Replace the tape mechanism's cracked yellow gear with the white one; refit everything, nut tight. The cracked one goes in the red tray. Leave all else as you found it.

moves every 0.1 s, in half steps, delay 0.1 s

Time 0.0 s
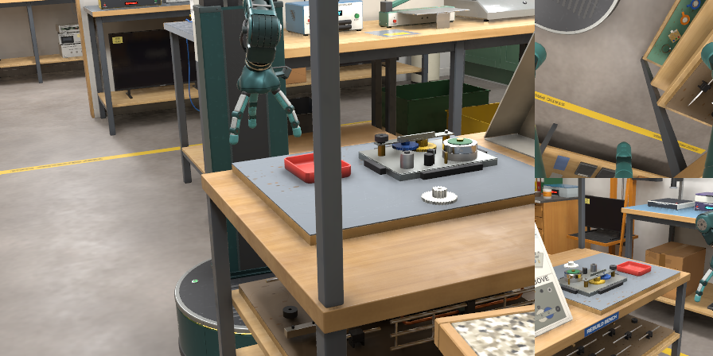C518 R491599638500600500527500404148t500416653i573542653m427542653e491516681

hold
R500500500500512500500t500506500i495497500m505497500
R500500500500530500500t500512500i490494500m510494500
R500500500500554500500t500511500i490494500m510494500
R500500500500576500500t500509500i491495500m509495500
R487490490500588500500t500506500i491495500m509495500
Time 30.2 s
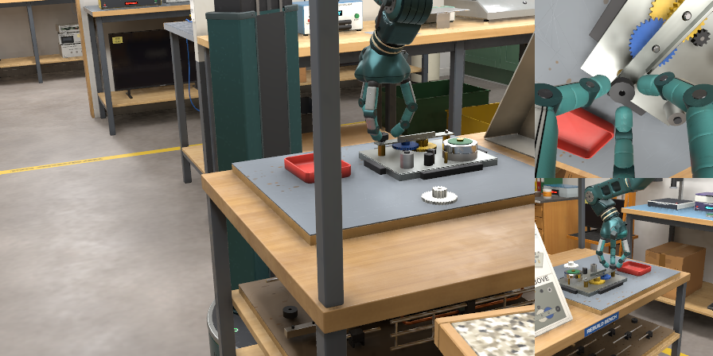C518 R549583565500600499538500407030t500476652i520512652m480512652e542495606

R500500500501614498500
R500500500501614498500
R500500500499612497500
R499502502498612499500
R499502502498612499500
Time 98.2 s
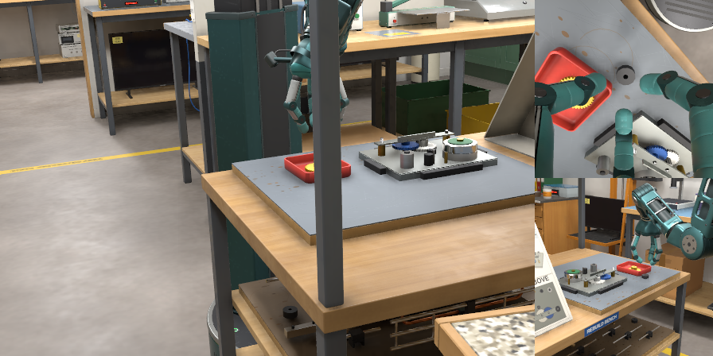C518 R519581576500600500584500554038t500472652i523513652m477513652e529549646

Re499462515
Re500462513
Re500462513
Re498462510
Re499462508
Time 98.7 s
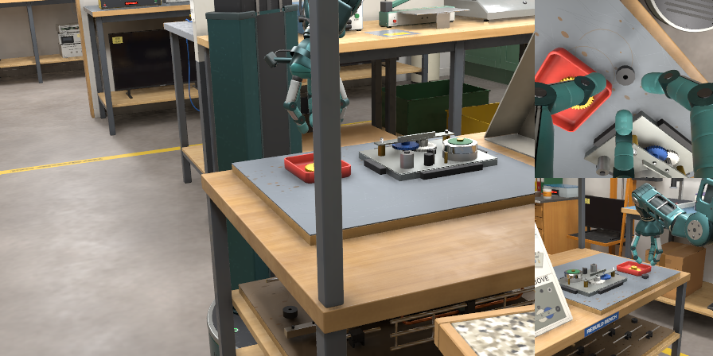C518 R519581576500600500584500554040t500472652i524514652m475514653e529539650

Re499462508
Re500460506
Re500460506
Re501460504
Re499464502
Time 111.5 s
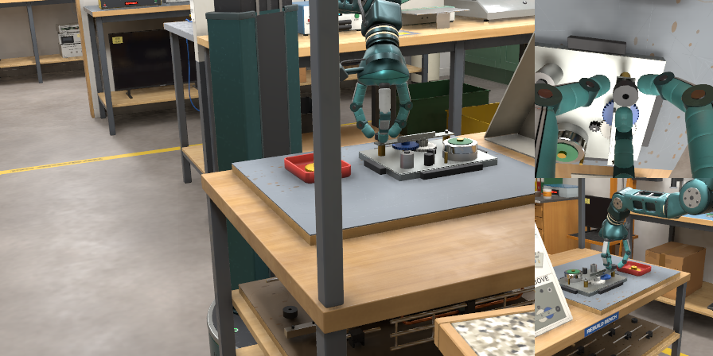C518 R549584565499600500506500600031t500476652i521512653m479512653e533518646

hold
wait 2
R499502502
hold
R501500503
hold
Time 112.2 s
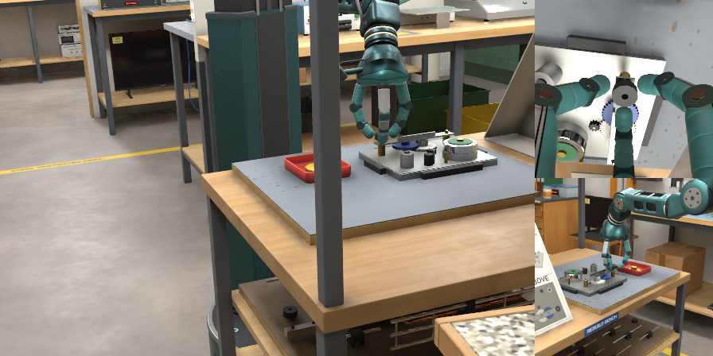C518 R549584565500600500506500600031t500476652i521512653m479512653e533518646

hold
hold
R500502500t500505500i495497500m505497500
R500504500
R498502499500504500500t500505500i495497500m505497500
R500500500500514500500t500505500i499499499m505497499
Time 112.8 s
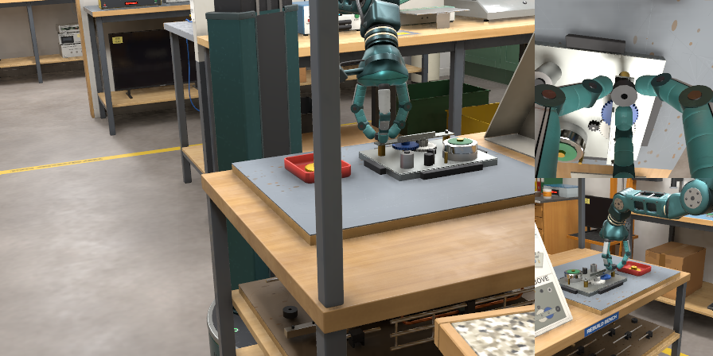C518 R549585566500600500506500600025t500480653i518510653m482510653e533518646

R500500500502544501500t500505498i493496496m507496496
R500502500502576501500t500514493i480489489m519489489
R500502500500596500500t500520488i474485483m525486483
R502500501500604500500t500522487i472484481m527484481
R502500501500606500500t500523487i470483479m530483479
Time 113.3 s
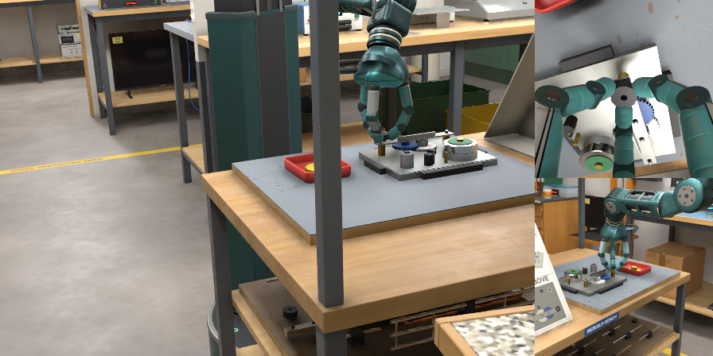C518 R549585566500600500555500584019t500482652i516509652m485509652e536516642

R502498501500608500500t500525486i469482477m531482477
R503498499502608501500
R503498499502608501500
R503498499500606500500
R501498498500608500500
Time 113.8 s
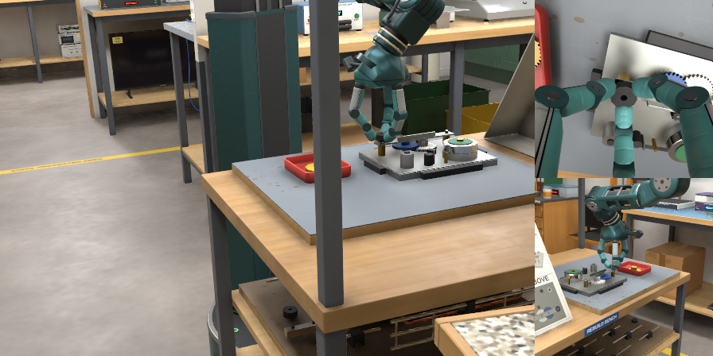C518 R549585566500600500600500497018t500482652i515509652m485509652e544508624

R501498498501608498500
R501498498501608498500
R501498498501606498500
R501498498501608498500
R501498498501608498500
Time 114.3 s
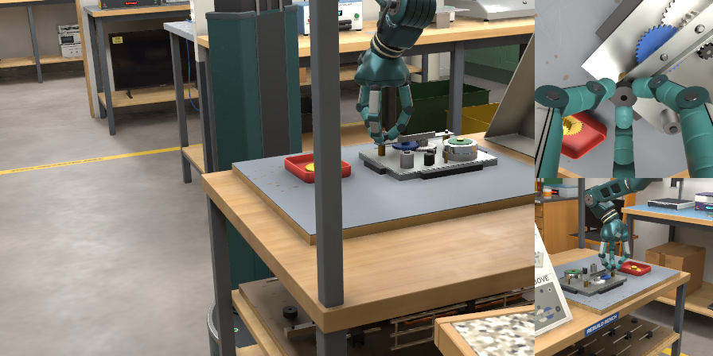C518 R549585566499600500550500413018t500482652i515509652m485509652e543494606

R501498498501608498500
R501498498500608500500
R501498498498608499500
R501500498498608499500
R500498500499606497500
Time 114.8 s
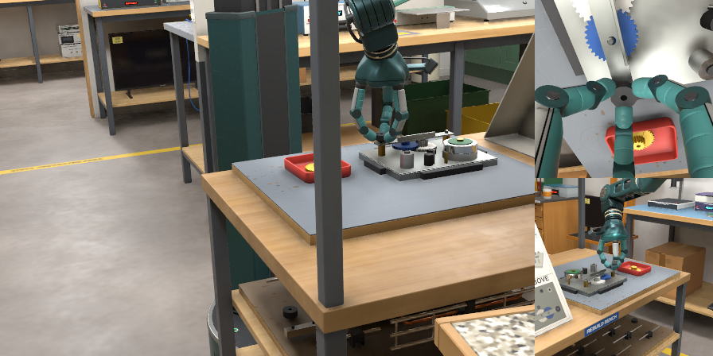C518 R549585566499600500452500412018t500482652i515509652m485509652e534499609

R500498500499606497500
R500500500500608500500
R500500500500608500500
R500498500498608499500
R500498500498608499500
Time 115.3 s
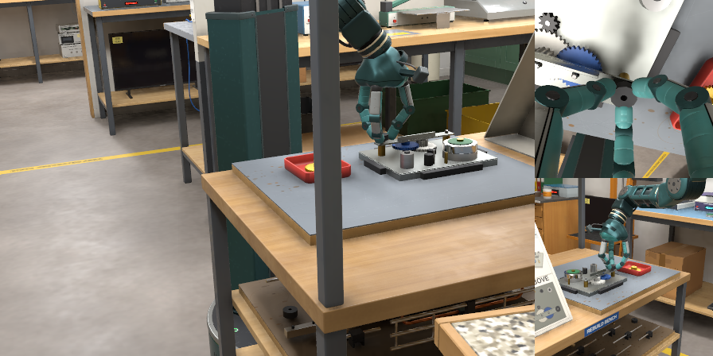C518 R549585566500600501400500495018t500482652i515509652m485509652e529512628

R500500500500606500500
R500498500499602502500
R502498501497596501500
R502498501498576499500
R500498500498540499500
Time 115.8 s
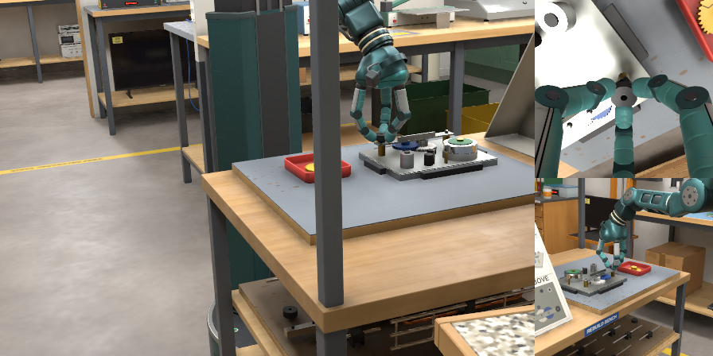C518 R549585566500600501440499580018t500483652i515509652m485509652e530517644

hold
Rt500524486i471483479m529482478
R500498500500500500500t500518490i478487486m523486485
Rt500511495i486492493m514491492
R500498500500496500500t500502499i497498499m503498499
R500498500500494500500t500499500i500500499m499500500
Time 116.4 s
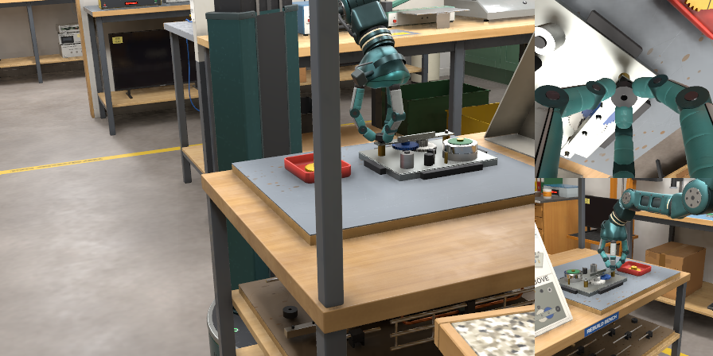C518 R549585566500600500455500590019t500482652i516509652m485509652e531518646

Rt500499500i501500500
R500496500500488500500t500499499i501500499m499501499
R500494500500462500500t500498499i501501499m499501499
R499494502502434501500t500497499i502501499m498501499
R499494502502408501500t500498500i502501500m498501500
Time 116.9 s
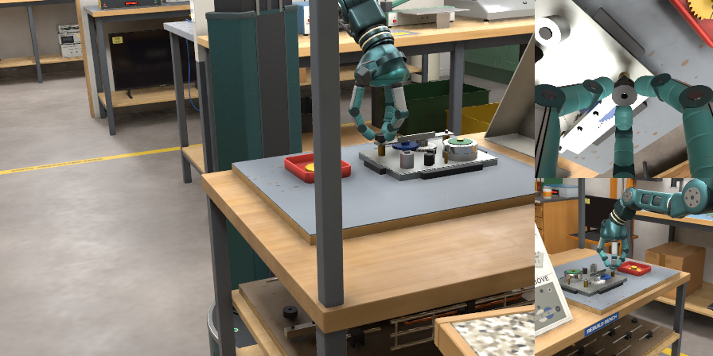C518 R549584565500600500442500582025t500480651i518510652m482510652e530518645

R500496500500392500500
R501498498501386498500t500499501m498501501
R501500498503384499500
R501500498502384501500t500499501i501501501
R500500500502386501500
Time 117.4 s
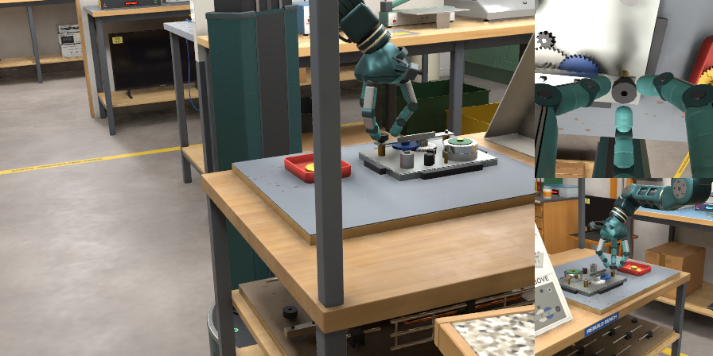C518 R549583566500600500400500496030t500477652i520511652m480512652e529513630

R500500500502386501500
R500500500502386501500
R500498500502386501500
R500498500502386501500
R502498501502386501500
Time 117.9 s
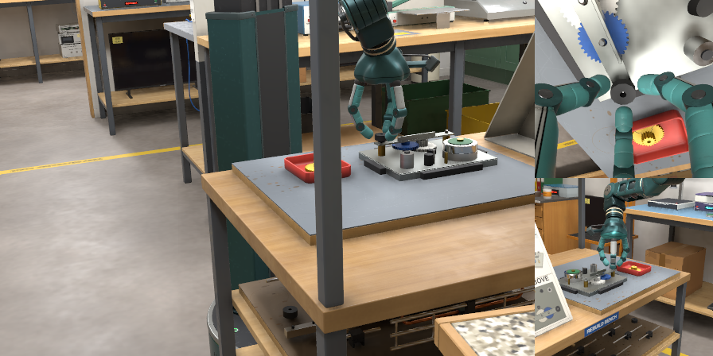C518 R549583565500600499457500410031t500476653i521512653m479512653e534500610

R501498503499386502500
R501500503499386502500
R501500503499384502500
R501500498499384502500
R500502500499386502500
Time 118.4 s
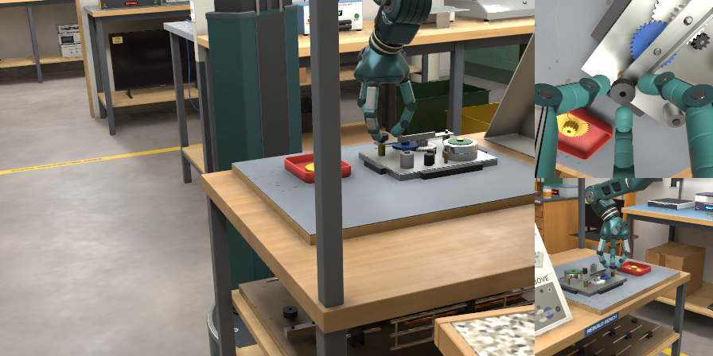C518 R550583565501600500559499420031t500476653i521512653m479512653e543497609

R500500500499386502500
R499500502497386501500
R499500502498386499500
R501500503498386499500
R500502500498386499500
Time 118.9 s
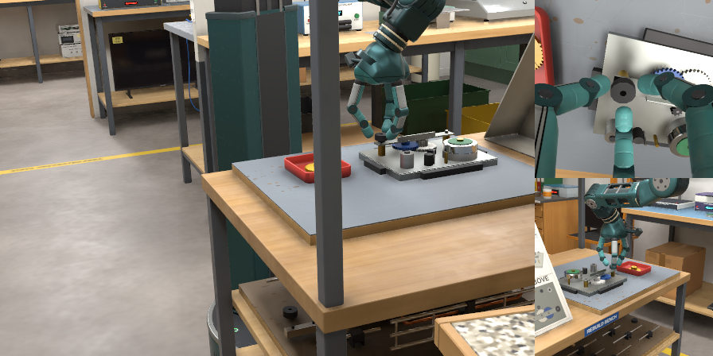C518 R549583566500600501599499515031t500476653i521512653m479512653e543510627

R500502500498386499500
R500500500498386499500
R500502500496392499500
R500506500497410497500
R501506498497436497500
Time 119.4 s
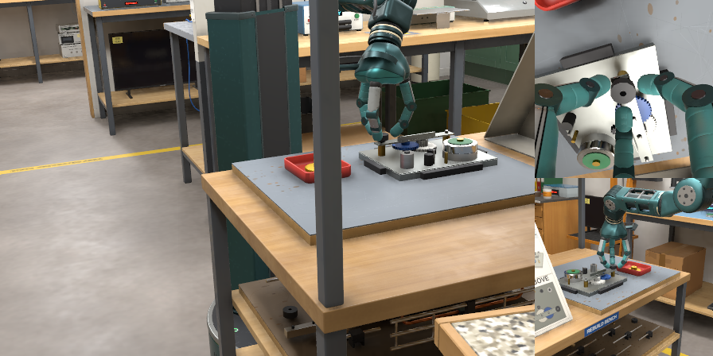C518 R549583566499600501535499594031t500476653i521512653m479512653e535517644

R501502498498470499500
R500502500498492499500
hold
hold
Rt500505500i495497500m504498500
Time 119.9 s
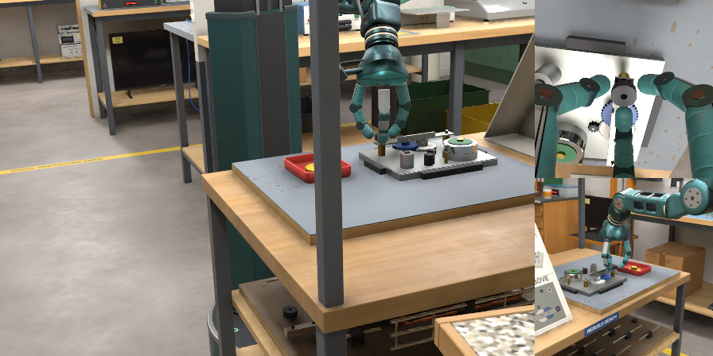C518 R549584565500600500506501600031t500476653i521512653m479512653e533518646

R500502500m505497500
R500504500500504500500t500505500i495497500
R502502501502514501500t500501500i494497500m505497500
R502502501502544501500t500505497i492495496m507496496
R502502501501578498500t500516492i480488487m519489488
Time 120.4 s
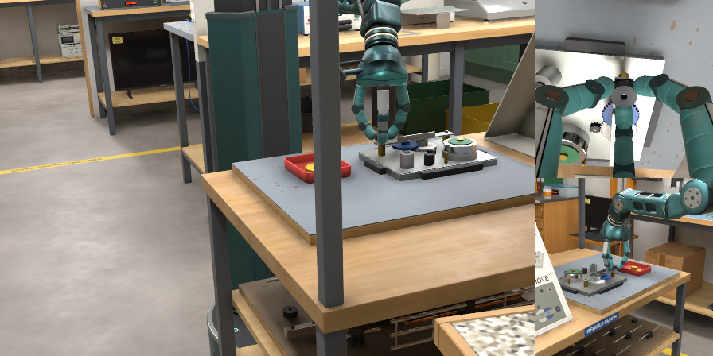C518 R549585566500600500511500599022t500480653i517510654m483510653e533518646

R502502501500596500500t500525486i470483478m529483479
R500500500500602500500t500527485i469482476m530482477
R500500500500604500500t500526485
R502500501501606503500
R503500499502606501500
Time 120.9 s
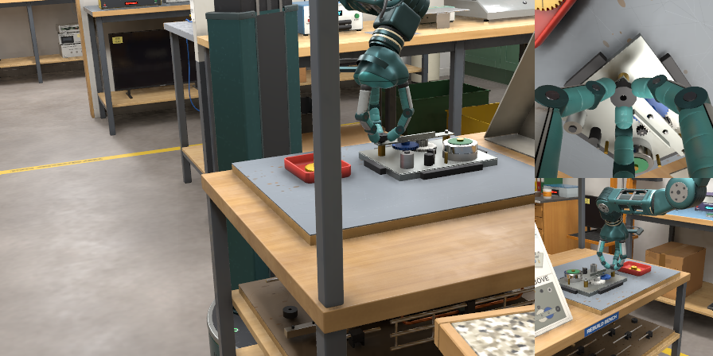C518 R549585566501600500583500556018t500482652i515509652m485509652e539514636

R501500498500604500500
R500498500500604500500
R500498500503604499500
R501500498503606499500
R500500500502604501500
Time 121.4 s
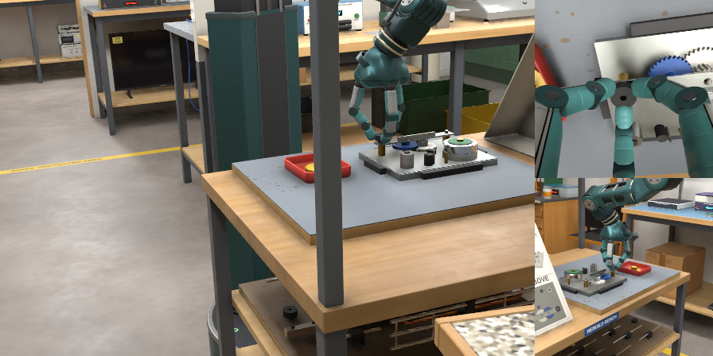C518 R549585566500600499592500461018t500482652i515509652m485509652e545503617

R500498500500604500500
R500498500501606498500
R500498500501606498500
R500500500500604500500
R500500500500604500500
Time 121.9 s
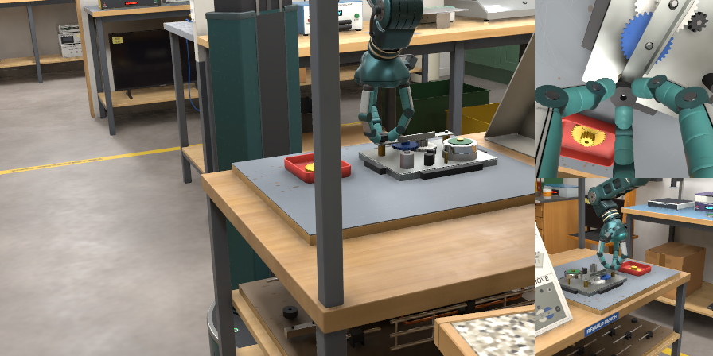C518 R549585565500600500517500402018t500482652i515509652m485509652e541491602

R500498500498604499500
R500500500499604497500
R500500500501604498500
R500500500500604500500
R502500501498604499500
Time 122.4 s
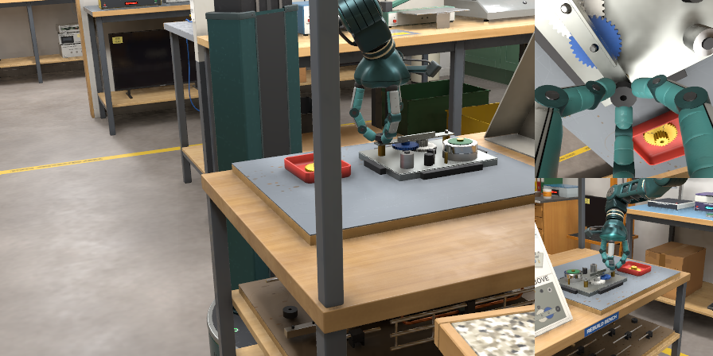C518 R549585565500600500427500432018t500482652i515509652m485509652e531504615

R502500501498604499500
R502500501500604500500
R502500501500604500500
R502500501498602499500
R502498501498568499500
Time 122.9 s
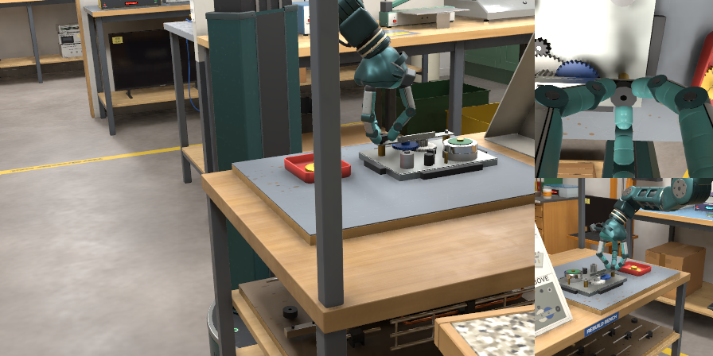C518 R549585565500600501403500524018t500482652i515509652m485509652e529514634

R502498501498526499500i470481477m529482478
Ri470481477m529482478
Ri470481477m529482478
Rt500522488i474484481m526484482
R502498501499496502500t500509496i488493494m512493494
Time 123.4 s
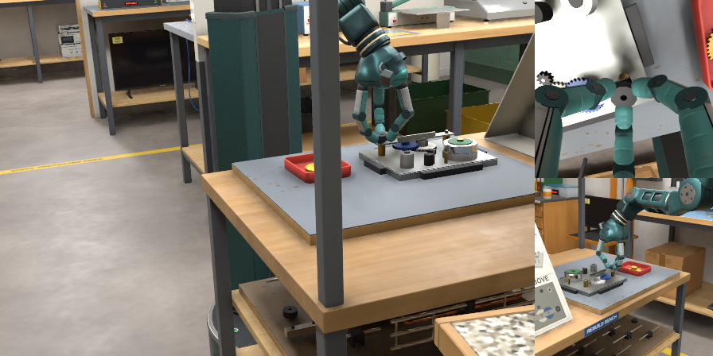C518 R549585566501600500415501553018t500482652i515509652m485509652e529516640

R502498501499494502500t500499500i500500501m500500501
R501498498501494503500t500499500i501500500m499500500
R501498498501494503500t500498499i501500499m499501499
R500496500499474502500t500498500i501500499m499501499
R500494500500448500500t500497500i502501499m498501499
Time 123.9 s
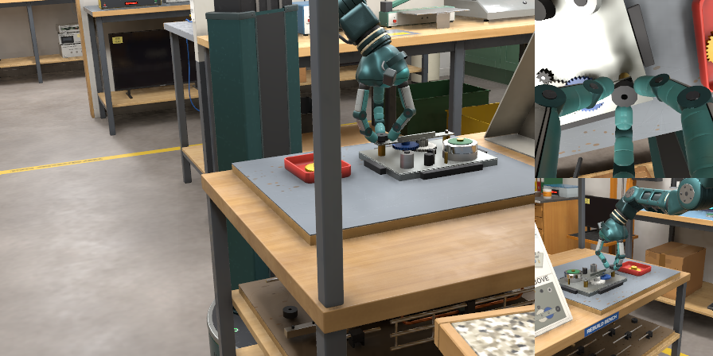C518 R549585566500600500412500548024t500480651i518510653m482510652e529516639

R498494499502420501500t500499500
R498496499502398501500
R500498500500390500500t500499500i502501500m499501500
R500500500502388501500
R502500501502386501500t500498501m499501501
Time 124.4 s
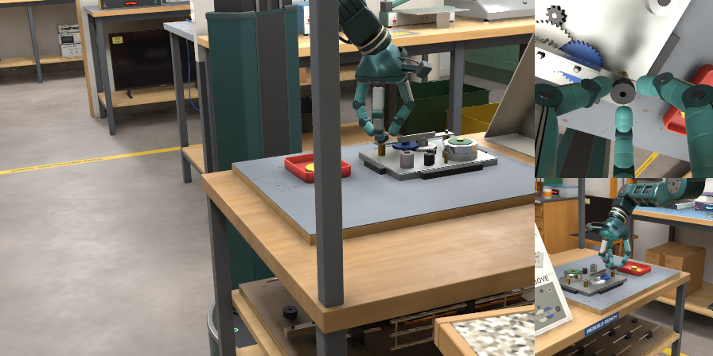C518 R549584565500600499406500465029t500478652i520512652m480511652e529511626

R502498501502386501500
R500498500502388501500
R500498500502388501500
R502500501501388503500
R501500503501388503500
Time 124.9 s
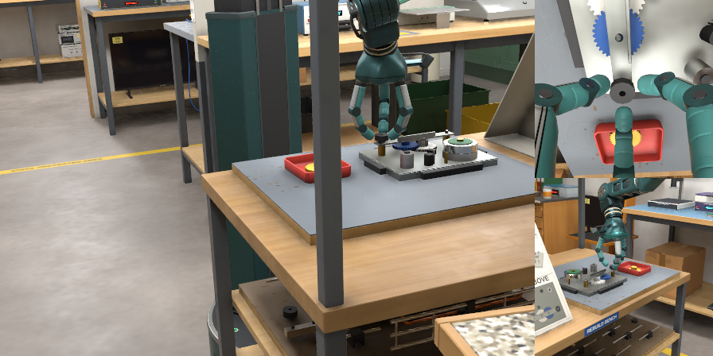C518 R549584565501600500486500401031t500476653i521512652m479512653e536497608

R501498503499386502500
R502498501499388502500
R499500502499388502500
R500500500499388502500
R500502500499388502500
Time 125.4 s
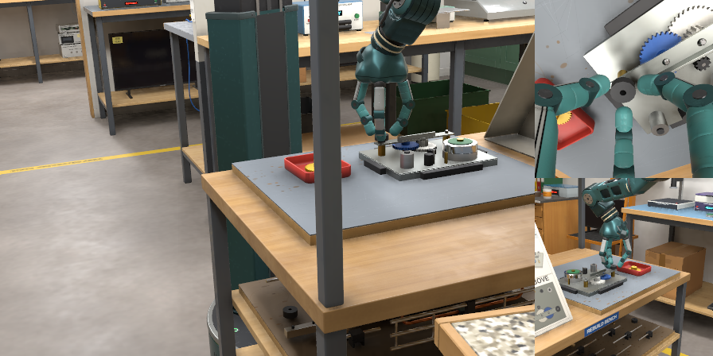C518 R549583566500600500580500440031t500476653i521512652m479512653e544499611

R500502500500386500500
R501502503498388499500
R501500503498388499500
R499500502498388499500
R500500500498388499500
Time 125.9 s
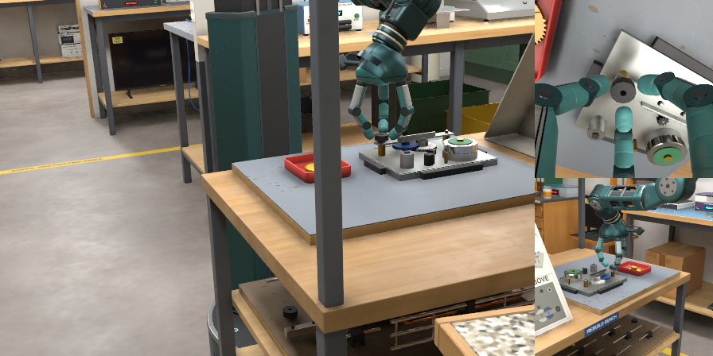C518 R549583566500600501591499541031t500476653i521512652m479512653e542511630

R500500500498388499500
R500500500498388499500
R500504500496402499500
R500508500497424497500
R500506500499454497500
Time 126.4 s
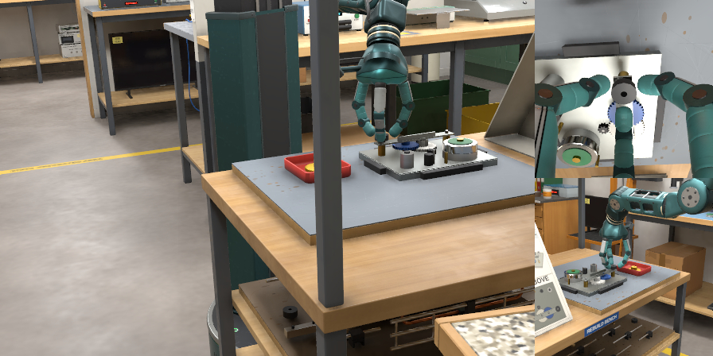C518 R549584566499600500516500599031t500476653i521512652m479512653e534517645

hold
hold
hold
R500502500t500505500i497498500m504498500
R500504500i496498500m505497500
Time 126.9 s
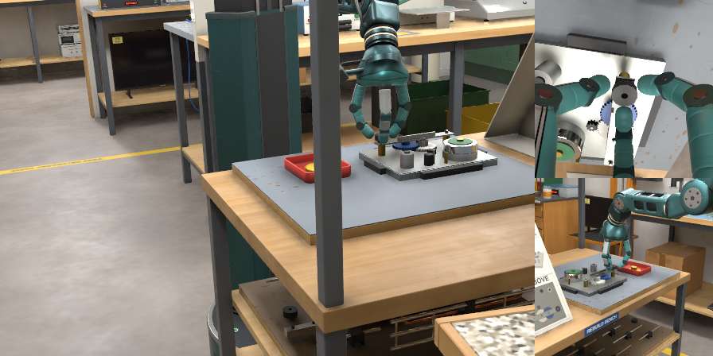C518 R549584566500600500503500600031t500476653i521512652m479512653e532518646

R500504500500504500500t500505500i496498500m505497500
R500502500500512500500t500505500i496498500m505497500
R501500503500542500500t500501500i499499500m502499499
R501502503500574500500t500510495i487493493m514492492
R500502500502594501500t500521488i476486484m525485483
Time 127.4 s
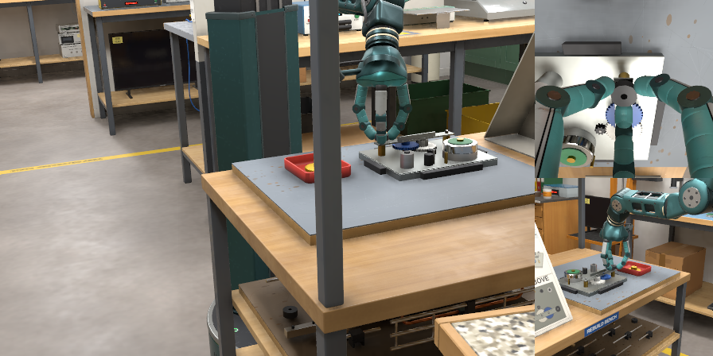C518 R549585566500600500525500597022t500480653i517510653m484509653e533518646

R500500500502602501500t500527483i469482477m531482476
R500500500500604500500i471483479
R502498501500604500500t500525485i471483479
R502498501500606500500m530482478
R502498501500604500500
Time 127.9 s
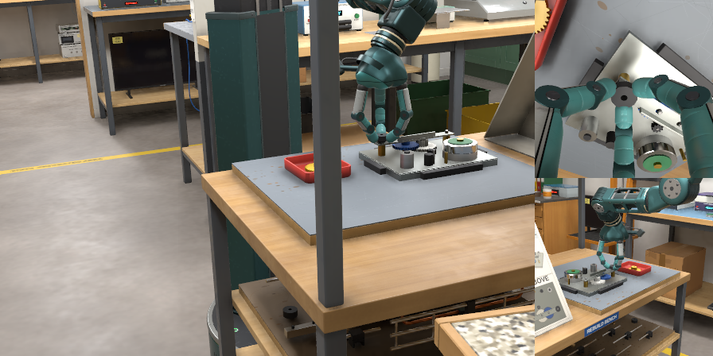C518 R549585566501600500594500534018t500483652i516509651m485509652e540513633

R502498501502604501500
R503498499502604501500
R503498499500604500500
R501498498501604498500
R501498498501604498500
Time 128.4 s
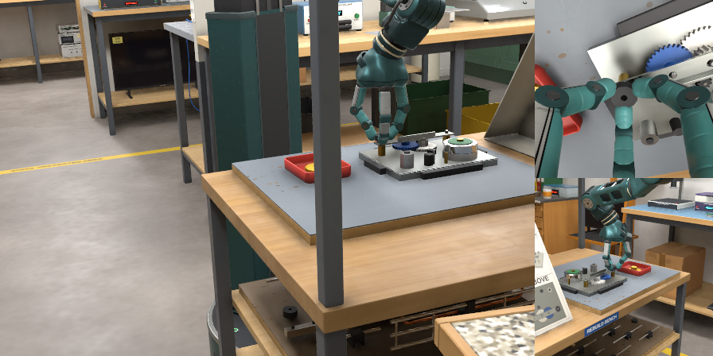C518 R549585566499600499580500440018t500483652i516509651m485509652e545501614

R503498499501604498500
R501498498501606498500
R501498498500606500500
R501498498500604500500
R501498498499604497500
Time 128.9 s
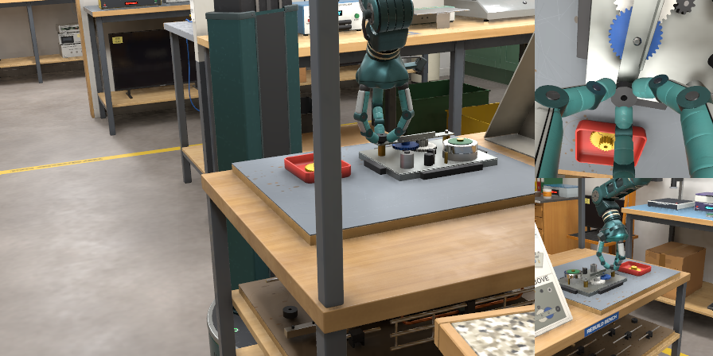C518 R549585566499600500493500400018t500483652i515509651m485509652e540491602

R501498498499604497500
R501498498498604499500
R501500498498604499500
R500498500498606499500
R500498500500604500500
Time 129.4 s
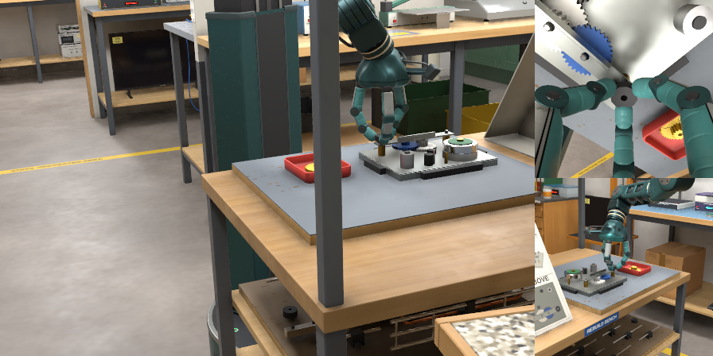C518 R549585565499600500413500451018t500483652i515509651m485509652e531506618

R500500500500604500500
R500498500498604499500
R499498502498604499500
R502498501498574499500
R502498501498530499500
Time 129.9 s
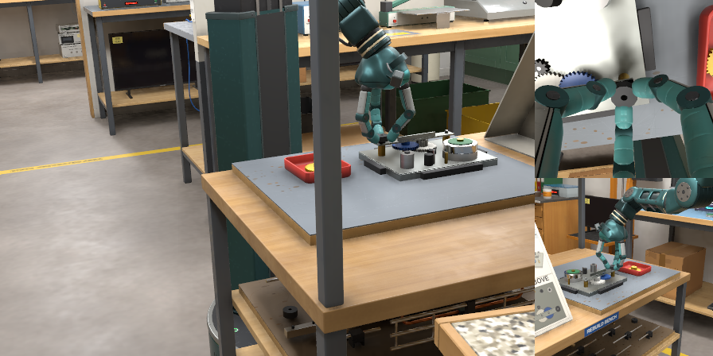C518 R549585565500600501410500544018t500483652i516509651m485509652e529515637

hold
Rt500524486i472483480m529482479
Rt500518491i479487487m522486486
R500498500500496500500t500508496i490494495m510494495
R500498500500494500500t500499500i499500500m501500500
Ri501500500m499500500
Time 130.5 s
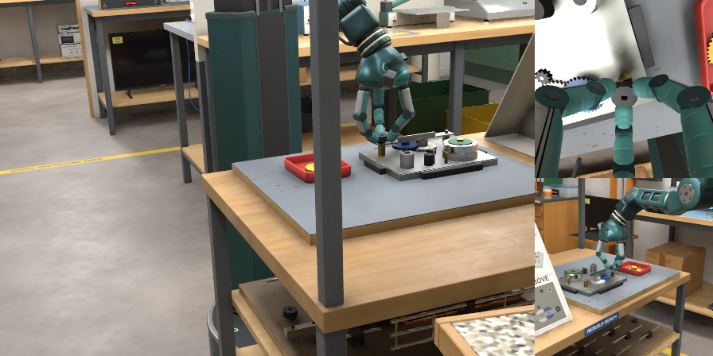C518 R549585565500600500413500549019t500482652i516509652m485509652e529516639

R500498500500496500500t500499500i501501500m499501500
R500496500500478500500t500499499i501501499m499501499
R499494502500452500500t500497499i502501499m498501499
R499494502502424501500
R500494500502402501500t500499500
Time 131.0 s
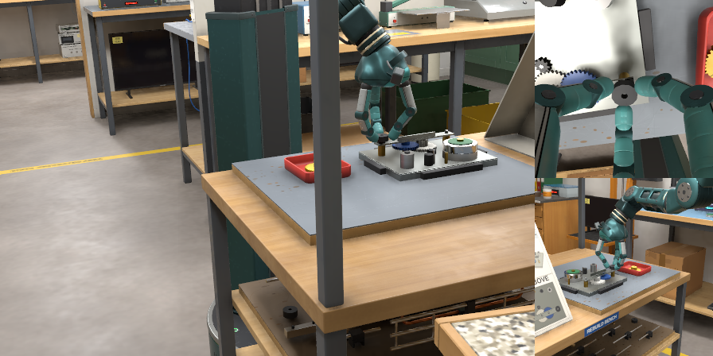C518 R549584566500600500405500531025t500479651i519511652m482510652e529515636

R501498498500390500500t500499501m498501501
R500500500500388500500t500499501i501500501
R500500500502388501500
R502498501502388501500t500499500
R502498501502388501500
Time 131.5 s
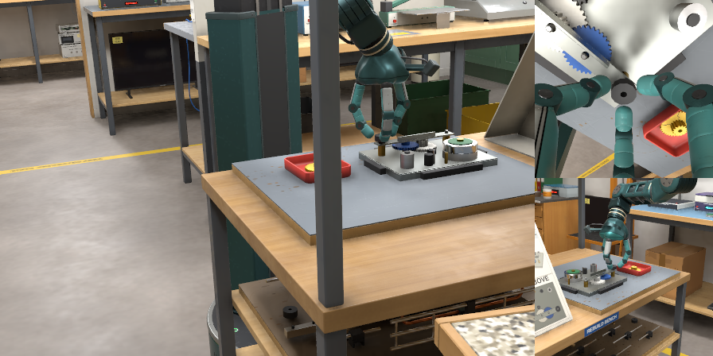C518 R549584565500600499423499436030t500477652i520512652m480512653e531505617

R501498503501386503500
R499498502501388503500
R500500500502388501500
R502500501500388500500
R502500501499388502500
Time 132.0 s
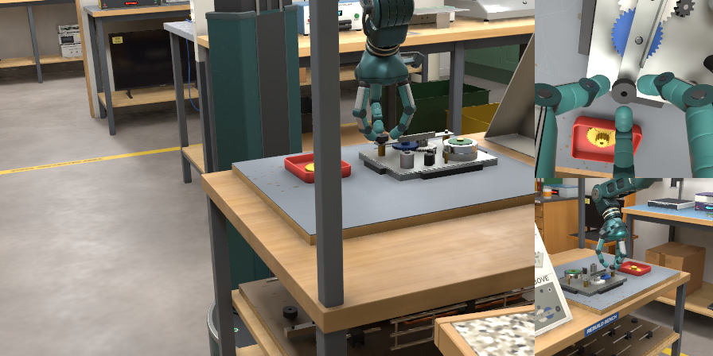C518 R549584565501600500519500402031t500476652i520512652m480512653e540494604

R501500503499386502500
R500500500499388502500
R500500500497388501500
R502500501498388499500
R501502503498388499500
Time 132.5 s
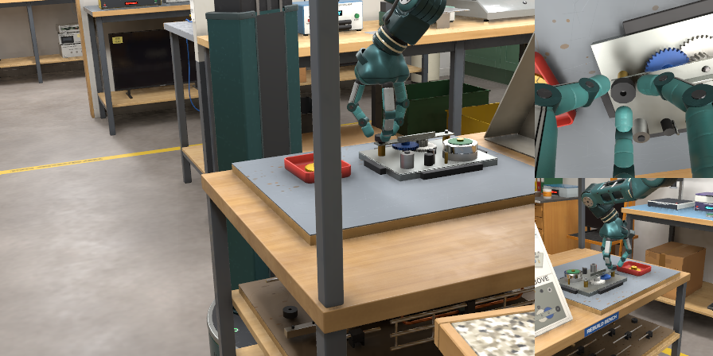C518 R549583565500600500595500469031t500476652i520512652m480512653e544504618

R499502502497388501500
R499500502497388501500
R500500500498386499500
R500500500498390499500
R500500500498392499500
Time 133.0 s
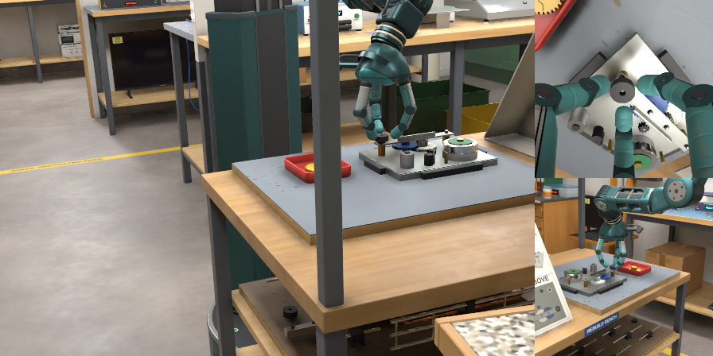C518 R549584566500600501572500569031t500476652i520512652m480512653e538515638

R500504500499402497500
R500508500499420497500
R500506500498448499500
R501502498498478499500
R500502500
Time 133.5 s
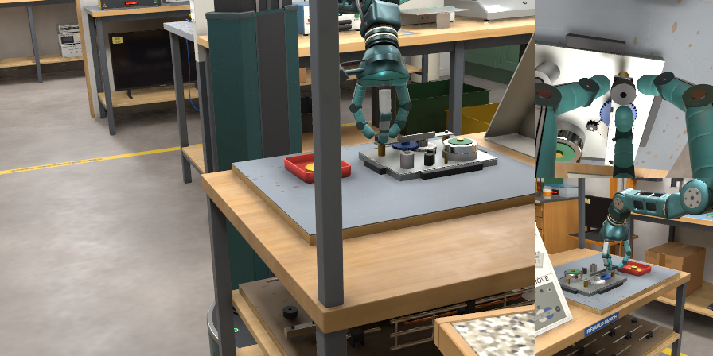C518 R549584566499600500501500600031t500476652i520512652m480512653e533518646

hold
hold
hold
R500502500t500502500i497499500m503498500
R500504500t500504500i496498500m505497500
R500502500500504500500i496498500
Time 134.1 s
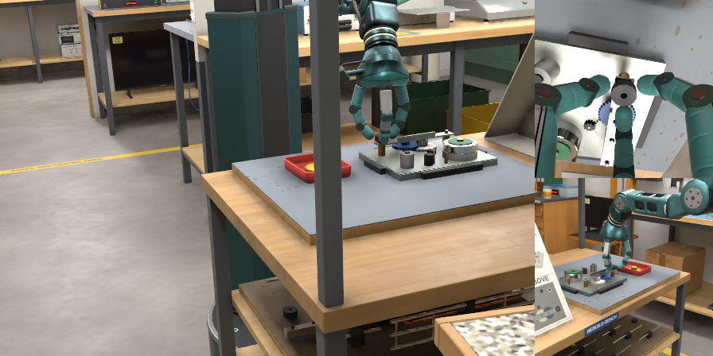C518 R549585566500600500499500600030t500477652i520511652m480512653e532518646

R500500500500514500500t500504500i496498500m505497499
R502500501500544500500t500502500i499500500m501499499
R502500501500574500500t500513494i483490490m518490490
R500500500500592500500t500526485i468482476m532481476
R500500500500600500500t500535476i459477462m541476462
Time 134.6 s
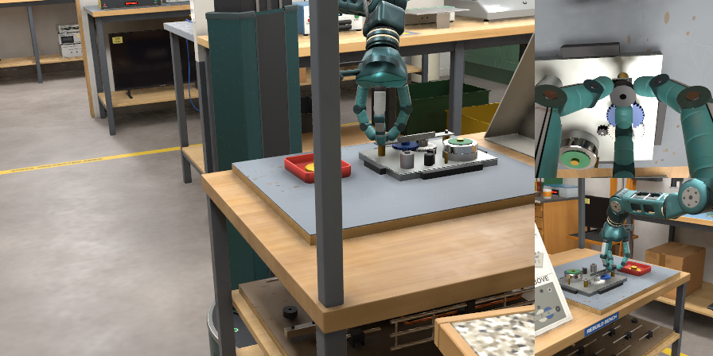C518 R549585566500600500531500595021t500480652i516509652m485509652e534517644

R500498500500604500500i461477464
R500498500500606500500t500533477
R500498500502606501500
R500498500502606501500
R500498500502604501500
